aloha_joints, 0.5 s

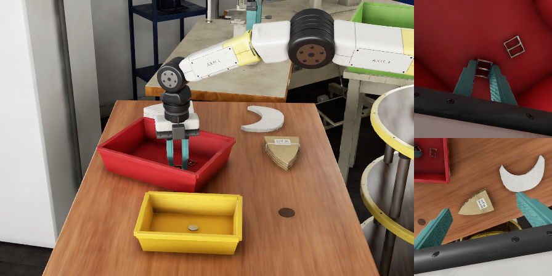R joints -14 29 0 84 -10 69 18, 630 -57 334, 0 0 -100, 0 -100 0, 110. L joints 9 75 19 45 -31 64 -58, 793 168 26, -1 0 -100, -94 -35 0, 25. Camera 464 1446 777, 17 -88 -45, -98 -20 1
[0.150, 1.306, 0.331, 0.788, -0.538, 1.115, -1.018, 0.23, -0.245, 0.511, -0.001, 1.458, -0.167, 1.213, 0.306, 1.00]

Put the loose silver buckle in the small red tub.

[0.151, 1.322, 0.328, 0.779, -0.540, 1.103, -1.020, 0.00, -0.244, 0.512, 0.000, 1.457, -0.167, 1.214, 0.306, 1.00]
